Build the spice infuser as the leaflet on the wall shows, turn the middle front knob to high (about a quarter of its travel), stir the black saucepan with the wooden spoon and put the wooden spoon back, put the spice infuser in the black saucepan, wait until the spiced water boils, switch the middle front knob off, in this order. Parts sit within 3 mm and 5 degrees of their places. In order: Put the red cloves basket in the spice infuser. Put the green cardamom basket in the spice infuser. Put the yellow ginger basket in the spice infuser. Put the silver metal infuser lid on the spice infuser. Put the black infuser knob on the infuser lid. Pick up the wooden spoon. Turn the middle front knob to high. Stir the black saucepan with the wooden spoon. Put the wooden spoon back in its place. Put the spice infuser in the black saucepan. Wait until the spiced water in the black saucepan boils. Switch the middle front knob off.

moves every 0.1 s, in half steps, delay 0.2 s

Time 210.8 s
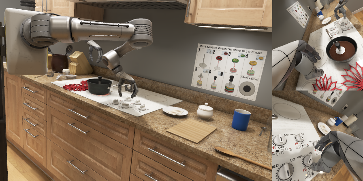C514 R491587563500600500600500501051t513517634i526584635m507584635r489543571e500498493 L424554662500600500403500525032t515473634i525425635m507425635r488425632e313491667

hold
hold
hold
hold
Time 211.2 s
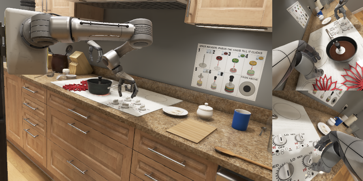C514 R491587563500600500600500501051t513517634i526584635m507584635r489543571e500498493 L424554662500600500403500525032t515473634i525425635m507425635r488425632e313491667

hold
hold
hold
hold
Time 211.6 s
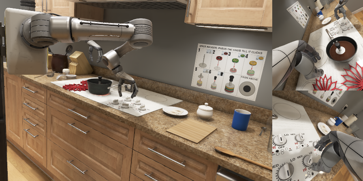C514 R491587563500600500600500501051t513517634i526584635m507584635r489543571e500498493 L424554662500600500403500525032t515473634i525425635m507425635r488425632e313491667

hold
hold
hold
hold
